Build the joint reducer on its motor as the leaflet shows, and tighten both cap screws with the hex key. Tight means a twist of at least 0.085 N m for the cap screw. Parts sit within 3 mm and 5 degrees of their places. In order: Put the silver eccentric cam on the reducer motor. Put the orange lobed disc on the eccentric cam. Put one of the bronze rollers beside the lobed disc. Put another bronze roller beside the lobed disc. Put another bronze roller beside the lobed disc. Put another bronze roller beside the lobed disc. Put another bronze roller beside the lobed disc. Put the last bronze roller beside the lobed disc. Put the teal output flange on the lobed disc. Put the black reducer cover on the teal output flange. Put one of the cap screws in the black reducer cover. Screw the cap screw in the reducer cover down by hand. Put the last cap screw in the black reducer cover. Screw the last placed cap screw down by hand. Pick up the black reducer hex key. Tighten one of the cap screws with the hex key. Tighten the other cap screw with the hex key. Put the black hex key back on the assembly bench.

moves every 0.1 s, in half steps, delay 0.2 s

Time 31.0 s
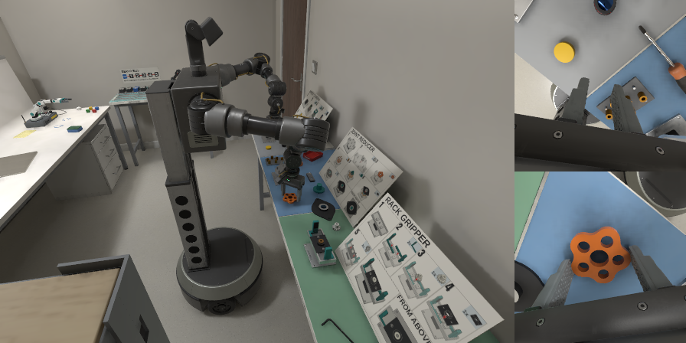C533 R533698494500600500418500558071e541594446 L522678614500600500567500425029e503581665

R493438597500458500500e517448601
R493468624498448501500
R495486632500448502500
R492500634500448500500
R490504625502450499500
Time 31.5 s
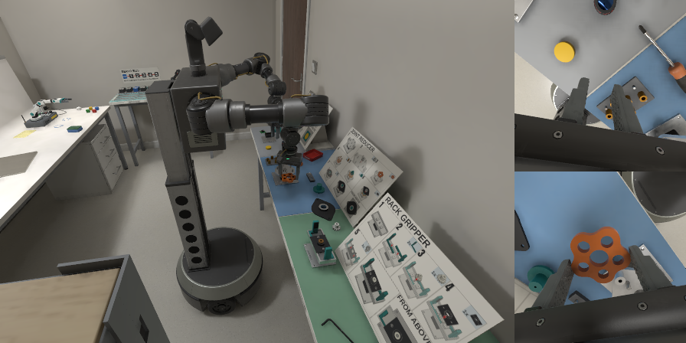C533 R532682515500600499405500532071e545580462 L522678615500600500567500425029e503581665

R491510605502456499500
R495516581502462500500
R498526549500472500500
R499532520500480500500
R500522502
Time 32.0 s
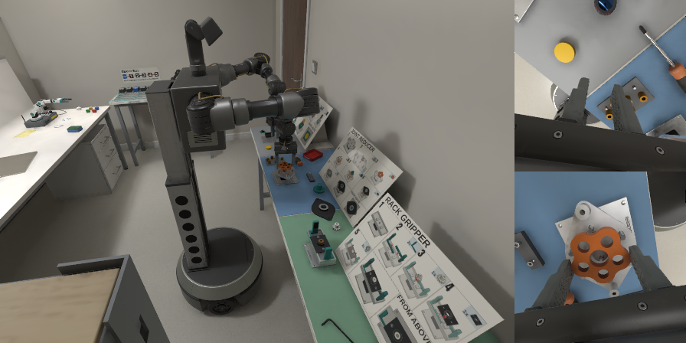C533 R530684542500600500400500493071e543583490 L522678615500600500567500425029e503581665

R500508498
R500500498
hold
hold
R500500500500498500500
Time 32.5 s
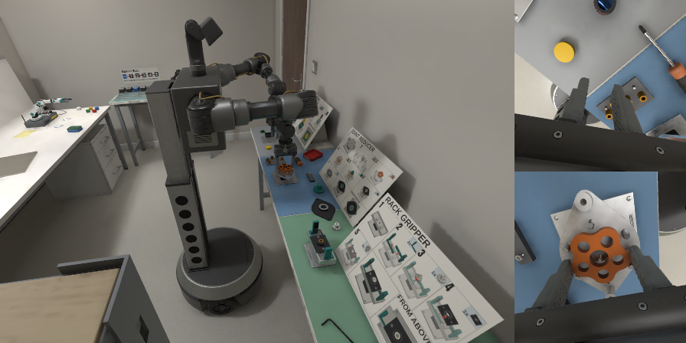C533 R530688543500600500401500487071e542586493 L522678614500600500567500425029e503581665

hold
hold
R500502500
R500504500
hold
R500504500
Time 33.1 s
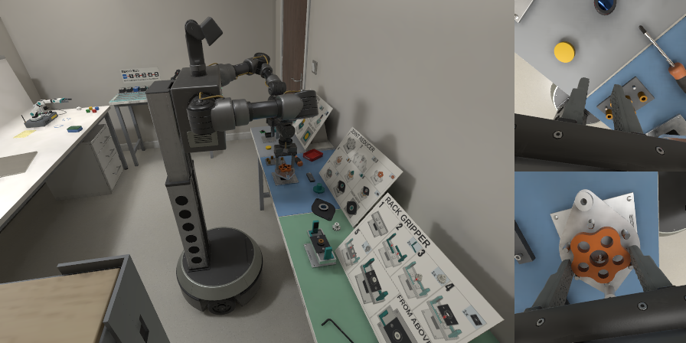C533 R530688543500600500401500486071e542586493 L522678615500600500567500425029e503581665

hold
R498502500
R500502500
R500504500
R500508498
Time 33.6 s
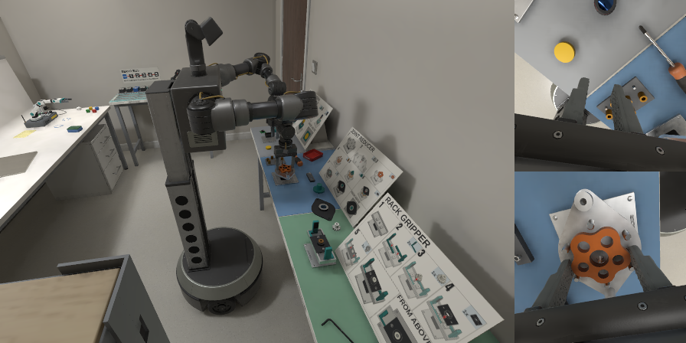C533 R530689543500600500401500486071e542587494 L522678615500600500567500425029e503581665

R500510498
R500510500
R498508500
R498504500
hold
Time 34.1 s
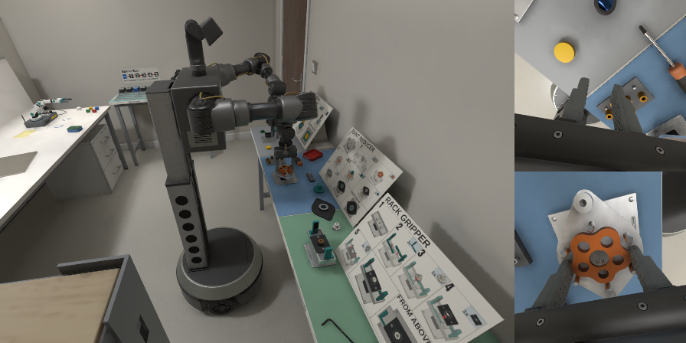C533 R530691543500600500401500486071e542588494 L522678615500600500567500425029e503581665

hold
R500502500500500500510
hold
hold
hold
hold
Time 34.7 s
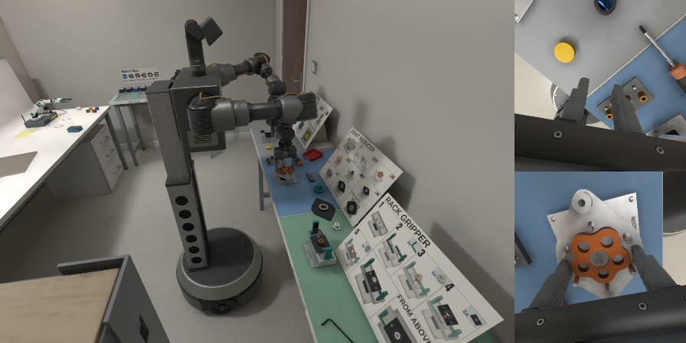C533 R530692543500600500401500486082e542589494 L522678615500600500567500425029e503581665

hold
R500478500e500478498 L499504485500500500496
R501456496e504460493 L498508467
R503436478e507446473 L497514444
R506430452e508440450 L497520427
R510448418 L499524411
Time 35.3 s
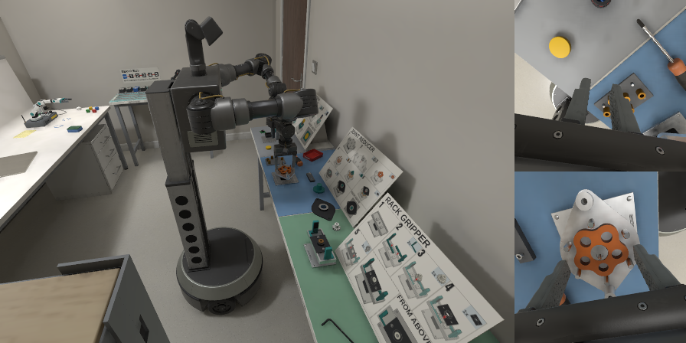C533 R530686543500600500401500486081e542585493 L521679610500600500567500425025e505581663

R513478388 L497526403
R515496372 L497522409
R515500370 L499520421
R514498374 L499514444
R512500373e484492373 L496510464
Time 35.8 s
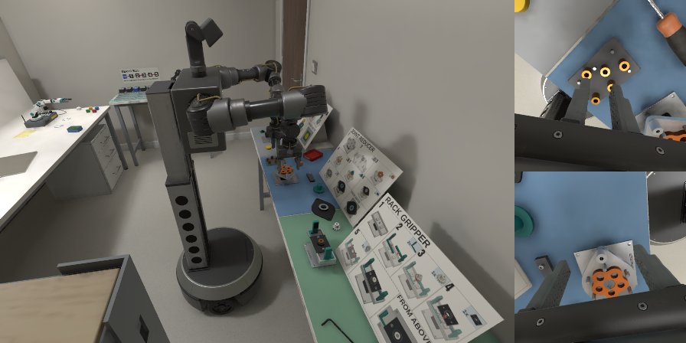C533 R533677518500600500401500486081e544575471 L521685588500600500567500425025e518588644

R512500373e474492370 L498506483
R512502373e465490372
R512504382500500500500e458506379
R512502394e453516388
R509504422e461518416
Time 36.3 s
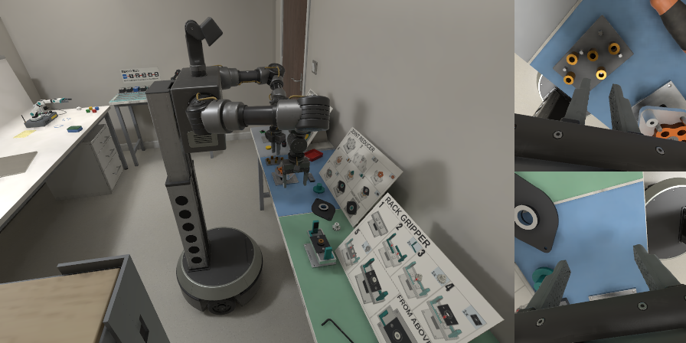C533 R536678486500600500401500486081e539574438 L521687582500600500567500425025e522591636

R506502448
R504500474
R502498492
hold
hold
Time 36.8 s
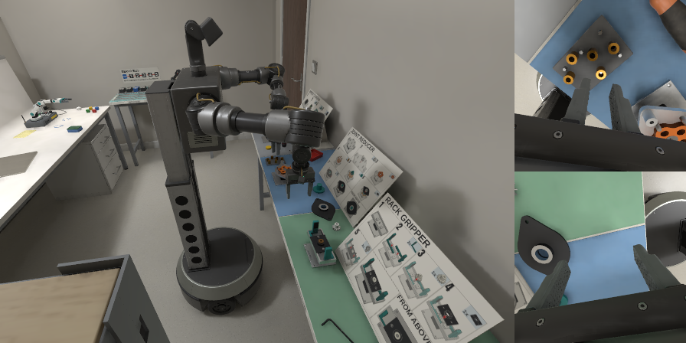C533 R538678470500600500401500486081e530576419 L521687582500600500567500425025e522591636

hold
L500520498
L500540498
L500548498
L500544498
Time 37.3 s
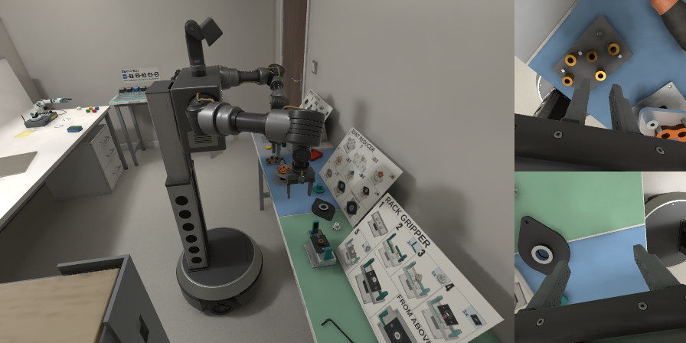C533 R538678470500600500401500486081e530576419 L521690581500600500567500425025e522592636

L500538498e499524494
L498532500
L500518500
L500506500
hold
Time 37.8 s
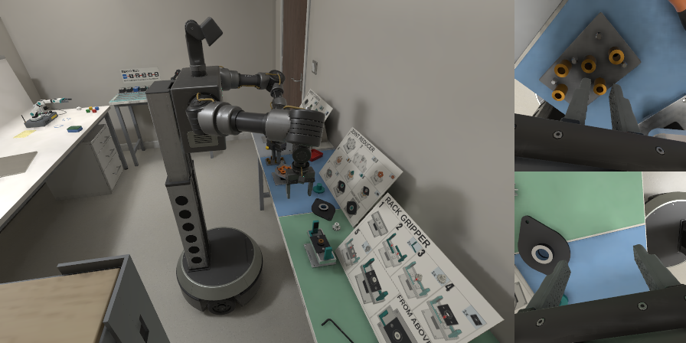C533 R538678471500600500401500486081e530576420 L521700581500600500567500425025e522600634

hold
hold
L500500500500500500475
hold
hold
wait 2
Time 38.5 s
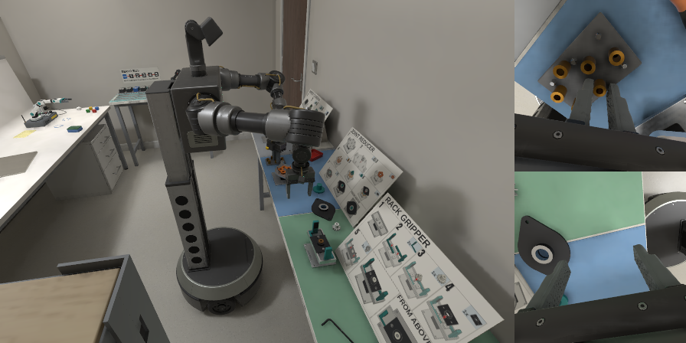C533 R538678471500600500401500486081e530576420 L521700581500600500566500425015e522600634

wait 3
L500480500
L500456500
L502426492
L503410480500498500500
L511418445500484502500
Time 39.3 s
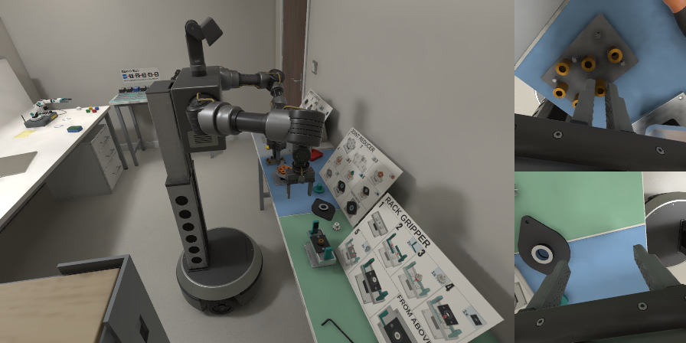C533 R538678471500600500401500486081e530576420 L521696581500600500567500425015e522597634

L520442410501470502500e531458413
L525472387502462500500e534476385
Re500498500 L528488377500460500500e527476373
L526498377500460500500e518486375
L525502379498462500500e510500383
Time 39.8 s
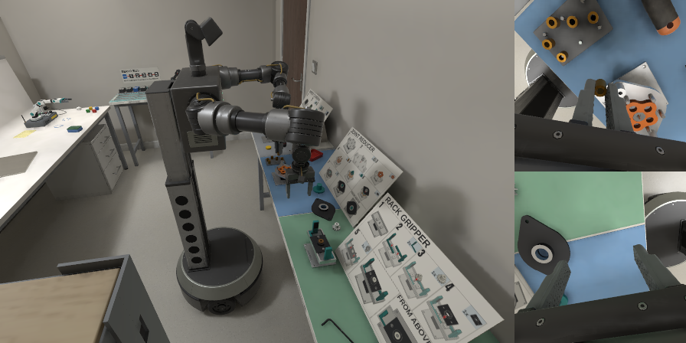C533 R538678471500600500401500486081e530576420 L524679565500600500579500438015e528585619

L523504390498466500500
L520506408499470498500
L513516439500476498500
L507524471500484500500
L502520492498492500500
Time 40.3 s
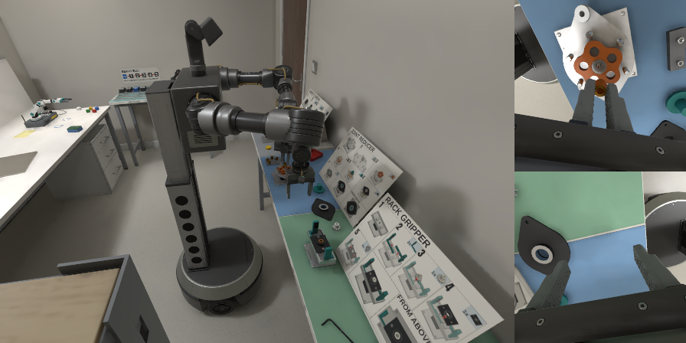C533 R538678471500600500401500486081e530576420 L531680536500600500594500466015e530585591

L500508500
hold
hold
hold
hold
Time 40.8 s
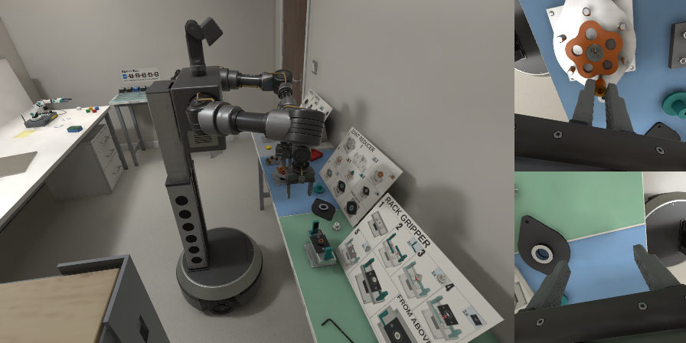C533 R538678471500600500401500486081e531576420 L531683533500600500596500473015e529589588

L502500500
L502502500
L500504500
L498506500
L500510500
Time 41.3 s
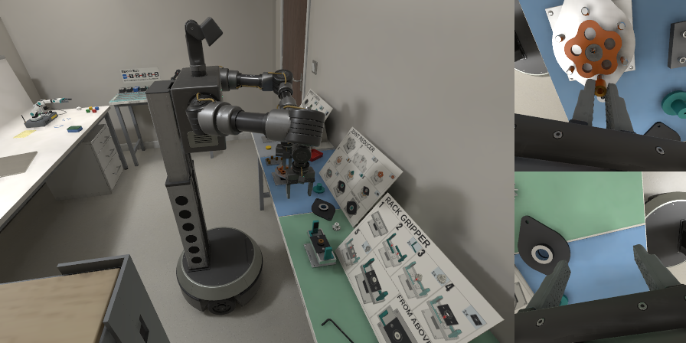C533 R538678471500600500401500486081e530576420 L532684532500600500596500473015e529589587

L500512500
L500512500
L500512500
L500512500
L500510500
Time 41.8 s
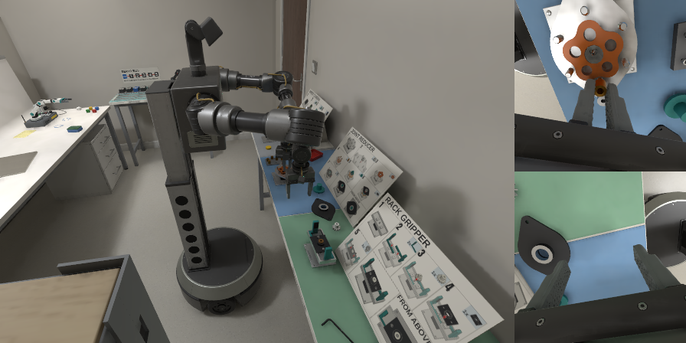C533 R538678471500600500401500486081e530576420 L532686532500600500596500473015e529591587

L500510500
L500508500
hold
L500502500
hold
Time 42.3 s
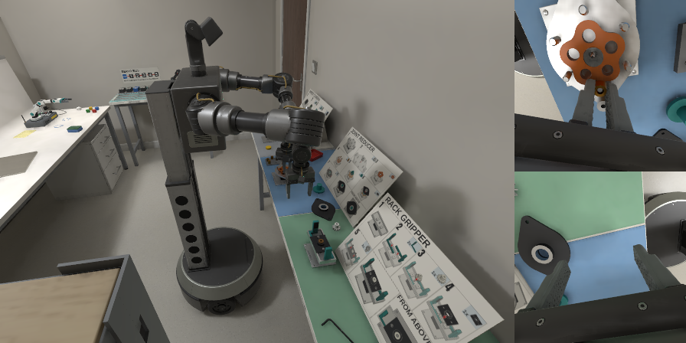C533 R538678471500600500401500486081e531576420 L532689532500600500596500473015e529593587

hold
L500500500500498500510
L500500500500498500507
hold
hold
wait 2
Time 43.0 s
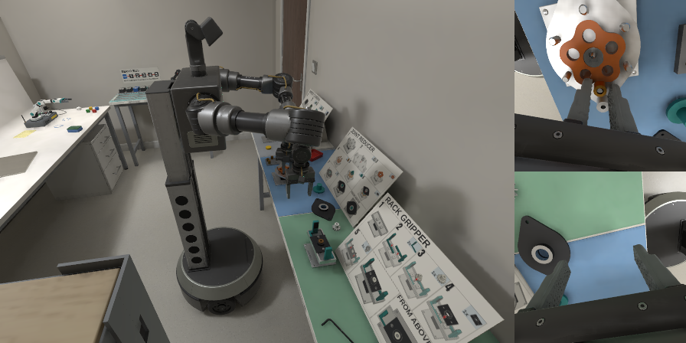C533 R538678471500600500401500486081e530576420 L532689532500600500597500474022e529593587

L500482500
L497466505502500500503
L487460528
L476466556e504470559
Re500502500 L465476584e505476581
L457488601e500484595
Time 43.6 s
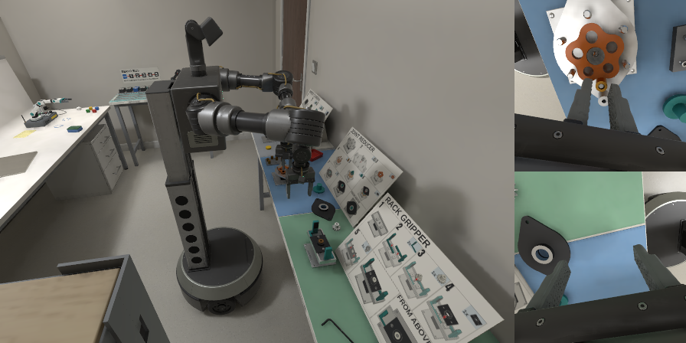C533 R538678470500600500401500486081e531576420 L531684534500600501597500474022e529589589

L453498608e497494598
L454502606
L454504606
L455508602
L456512594
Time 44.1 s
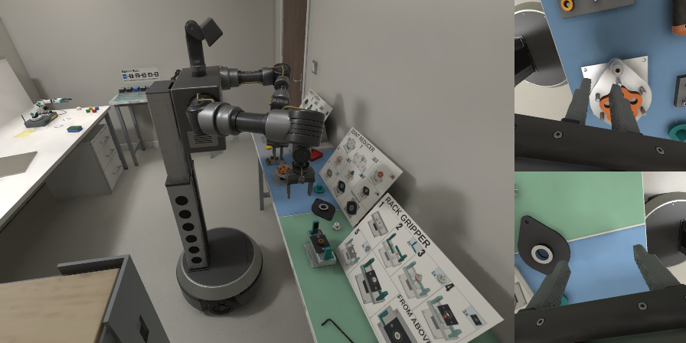C533 R538678471500600500401500486081e530577419 L520681559500600500597500474025e529586612

L464516580
L478524550
L490528522
L497520503
L500508500500500500500
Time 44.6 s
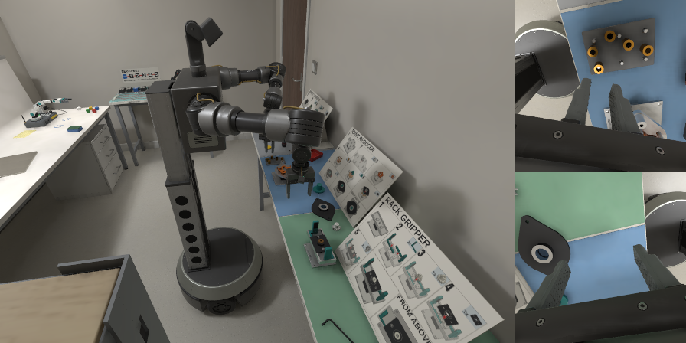C533 R538678471500600500401500486081e530576419 L511684580500600500597500474025e523590633

hold
hold
hold
L500520498e502508492
L501540496e500528492
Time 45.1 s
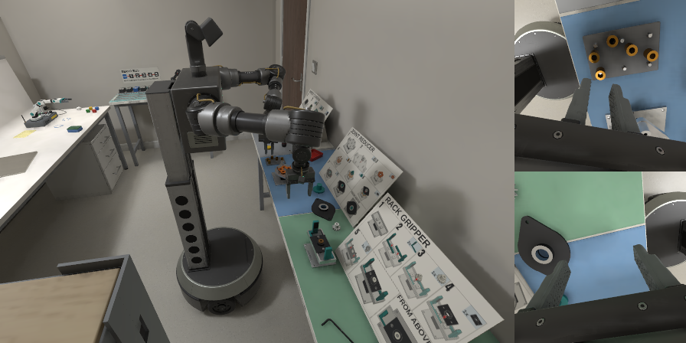C533 R538678471500600500401500486081e530576419 L511687581500600500597500474025e523592634

L500548498
L498544500
L500538500
L500532500
L500518500
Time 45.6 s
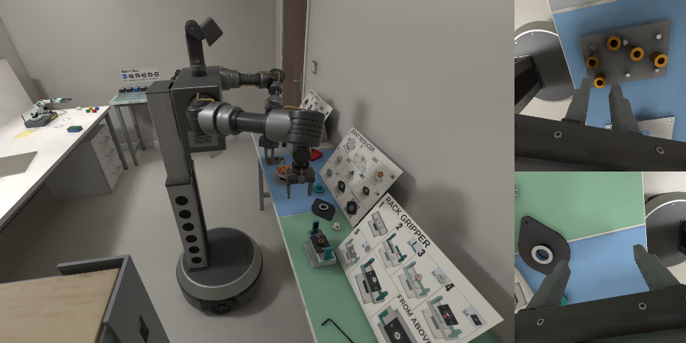C533 R538678471500600500401500486081e530576420 L511695580500600500597500474025e523598633

L498506500
hold
hold
hold
L500500500500500500475
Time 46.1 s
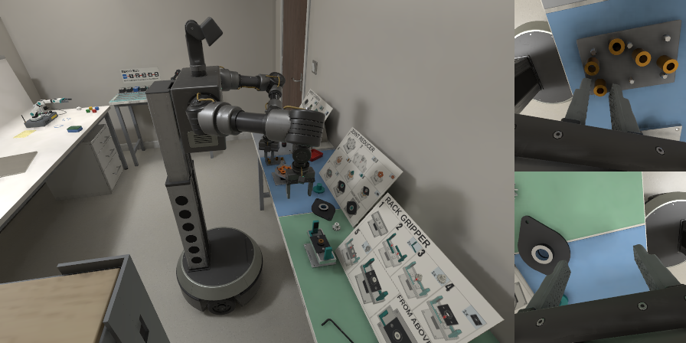C533 R538678471500600500401500486081e530576420 L511700580500600500597500474025e522602632

hold
hold
hold
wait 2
L500480500
L500456500
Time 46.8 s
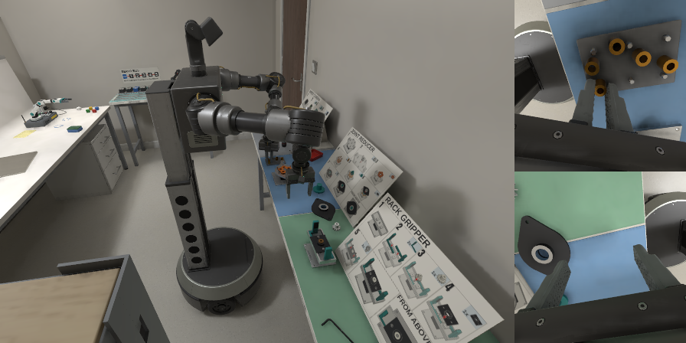C533 R538678471500600500401500486081e530576420 L511700580500600500597500474015e522602632

L506426493
L513410482e514422485
L532420454e521426458
L553442424e527444432
L567470403e526472412
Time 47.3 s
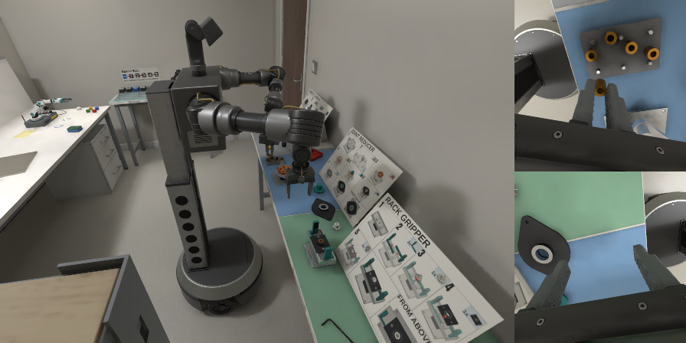C533 R538678471500600500401500486081e530576420 L512687579500600500597500474015e524592632

L573488396e523488405
L573500396
L572502400
L565506409
L556508421
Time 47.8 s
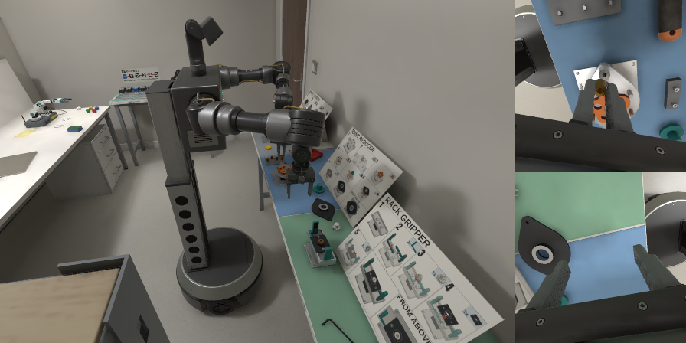C533 R538678470500600500401500486081e531576420 L528679556499600501597501474015e529584610

L537518449
L518524476
L505520495
hold
hold
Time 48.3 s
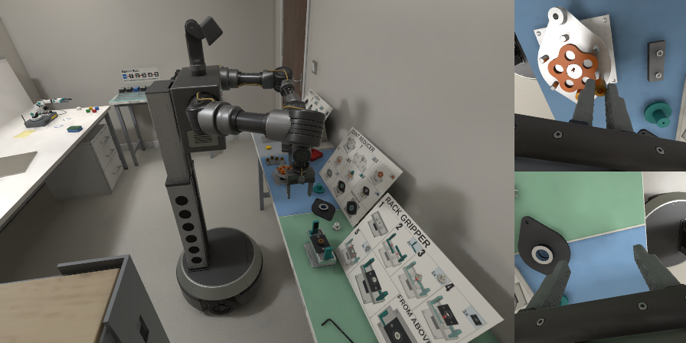C533 R538678470500600500401500486081e531576420 L540682539499600501597501474015e530587593

hold
hold
L500502500
hold
L500506500
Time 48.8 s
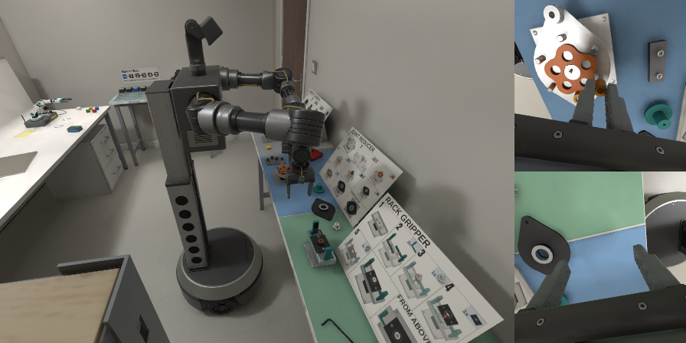C533 R538678470500600500401500486081e531576420 L540683539500600500597500474015e530588593

L500508500
L500510500
L500510500
L500510500
L500510500
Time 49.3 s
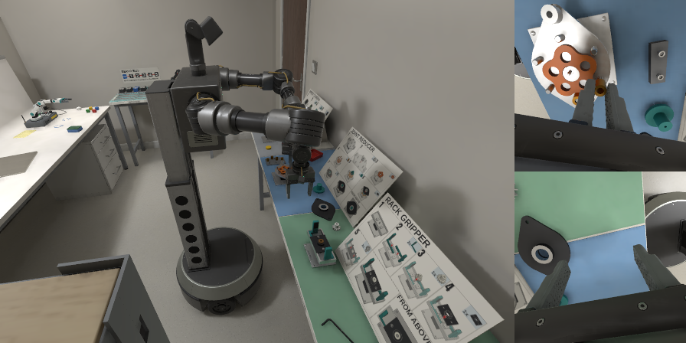C533 R538678471500600500401500486081e531576420 L540685539500600500597500474015e530589592

L500510500
L500510500
L500508500
L500508500
L500508500
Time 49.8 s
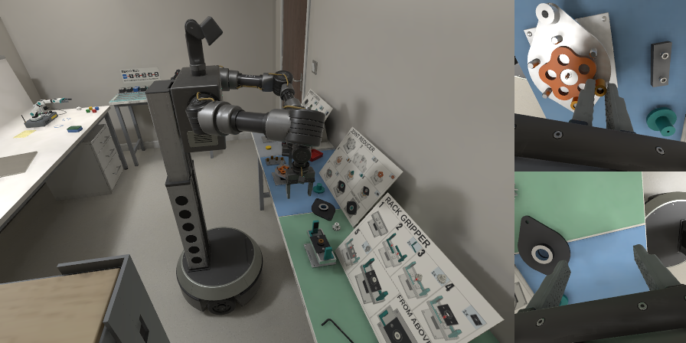C533 R538678471500600500401500486081e531576420 L540688539500600500597500474015e529591592

hold
hold
L500502500500500500510
L500502500500500500507
hold
hold
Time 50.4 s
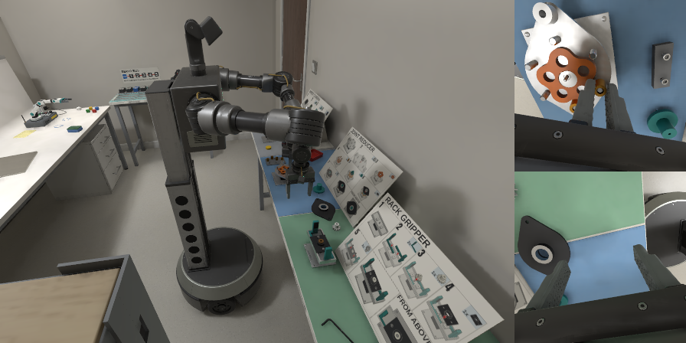C533 R538678471500600500401500486081e531576420 L540689539500600500597500474015e529592592

hold
hold
L498480501
L497462505500500500503
L480458530e503466538
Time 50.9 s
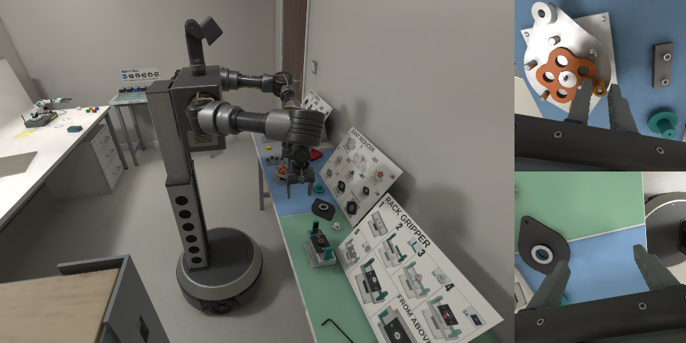C533 R538678471500600500401500486081e531576420 L540689539500600500597500474022e529592592

Re500500500 L461468560e502468566
Re500498500 L444480587e499478590
L437490600e492488599
L434498603
L434502603
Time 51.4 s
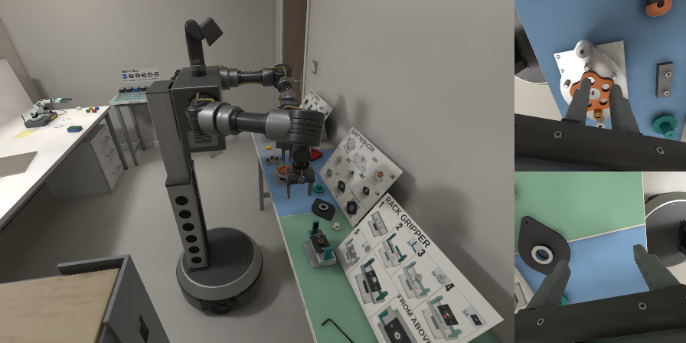C533 R538678470500600500401500486081e530576420 L531681552501600500597500474025e530586604

L434506603
L434508601
L438510594
L445516581e471510577
L465524551
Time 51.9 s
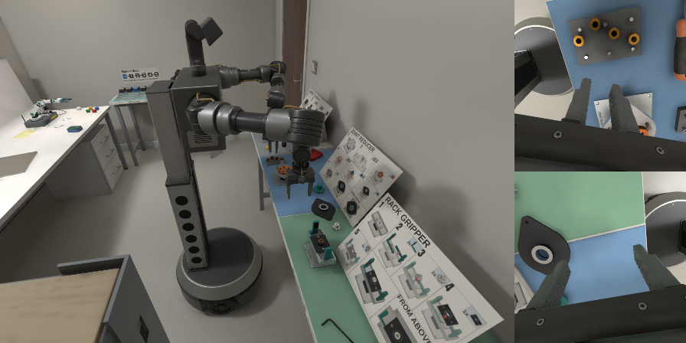C533 R538678470500600500401500486081e531576420 L515682578501600500597499474025e525587629

L484528523
L497520505
hold
L500502500
hold
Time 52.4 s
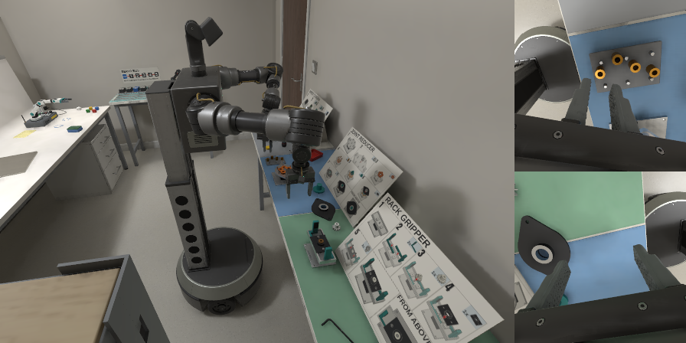C533 R538678471500600500401500486081e530576420 L509687587500600500597500474025e520591640

hold
L500520500
L500540500
L500550500
R500500500 L500544500
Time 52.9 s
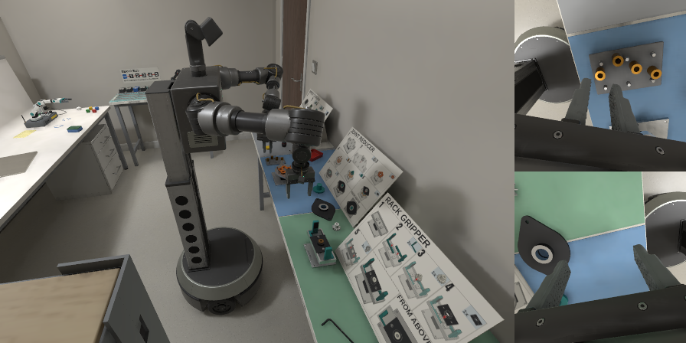C533 R538678471500600500401500486081e530576420 L509690587500600500597500474025e520592640

L500538500
L500530500
L500518500
hold
hold
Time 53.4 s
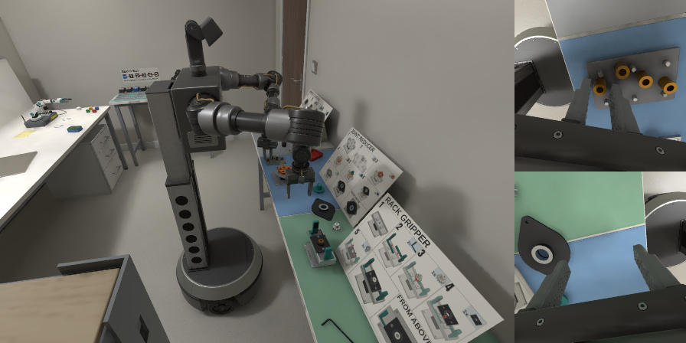C533 R538678470500600500401500486081e530576420 L509700587500600500597500474025e519602640

hold
L498500500500500500475
hold
hold
hold
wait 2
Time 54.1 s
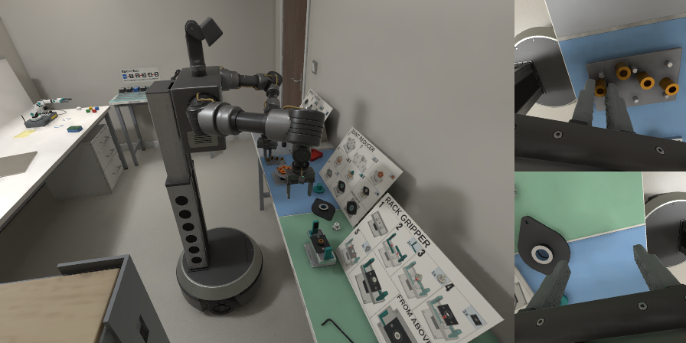C533 R538678470500600500401500486081e530576420 L509700587500600500597500474015e519602640

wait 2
L500478500
L500454498
L502424492e514432493
L505408479e519420480
L516418442e532428446
L525446405e540454405
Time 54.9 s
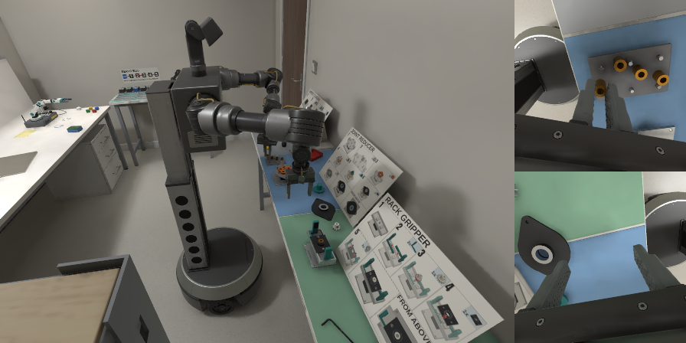C533 R538678471500600500401500486081e530576420 L509692587500600500597500474015e520596640

L531472382e541478382
L533488372e532494376
L531498372498500500500e523500380
L530502378e516504384
L527504389e507504397
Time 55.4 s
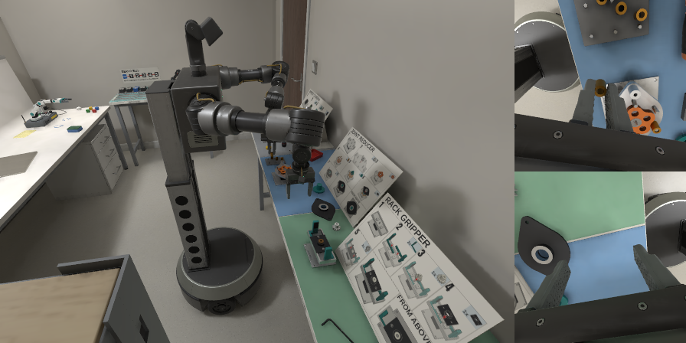C533 R538678470500600500401500486081e531576420 L515679563500600501597501474015e528585616

L523506405
L518516436
L510524469
L504520493
L500508500
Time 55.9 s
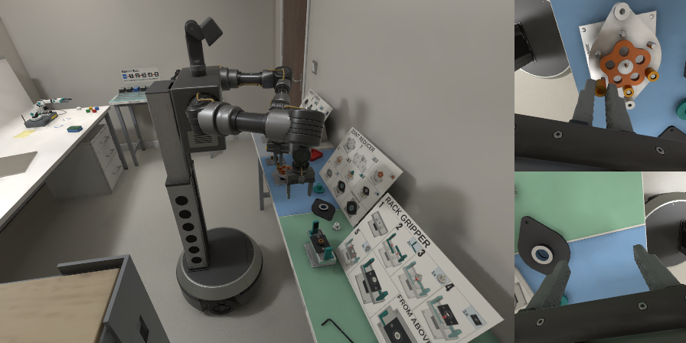C533 R538678470500600500401500486081e531576420 L521681537500600500597500474015e530587592

hold
hold
hold
L500500500
L502500500
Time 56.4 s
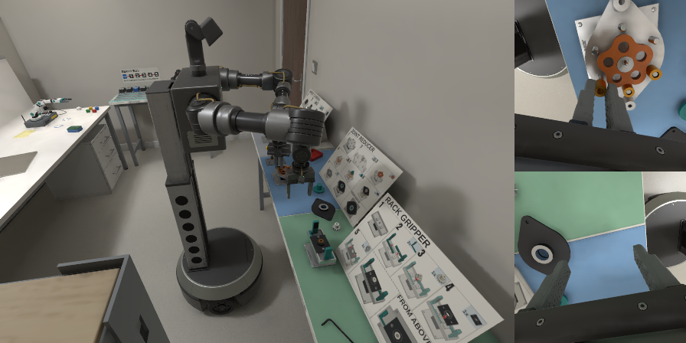C533 R538678471500600500401500486081e530576420 L522683536500600500597500474015e530589591

L502502500
L500504498
L499506498
L498508500
L500510502
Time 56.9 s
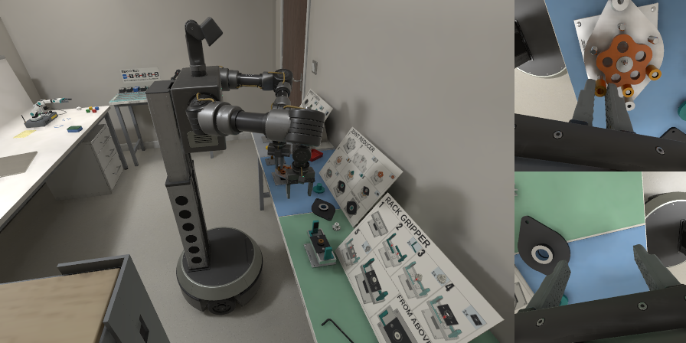C533 R538678471500600500401500486081e530576420 L522684536500600500597500474015e530589591

L500510502
L500510500
L500510500
L500510500
L500508500
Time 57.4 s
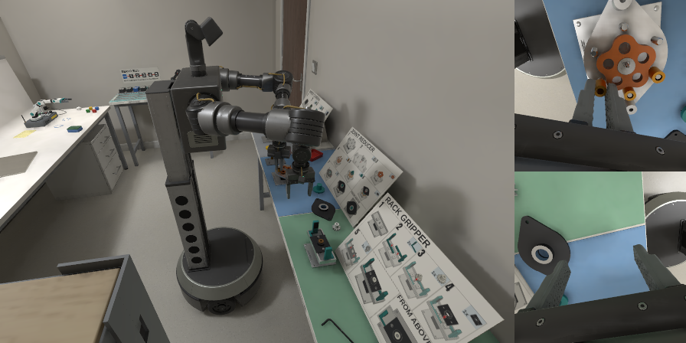C533 R538678471500600500401500486081e530576420 L522686536500600500597500474015e529591590

L500508500
L498510500
L498508500
hold
hold
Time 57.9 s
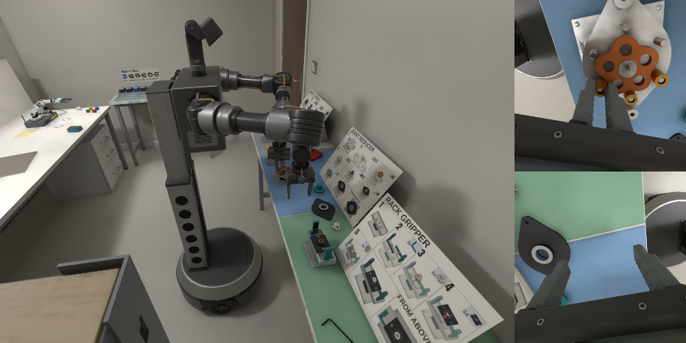C533 R538678470500600500401500486081e530576420 L522689536500600500597500474015e529593590

L500502500500500500510
L500502500500500500507
hold
hold
L500498500
hold
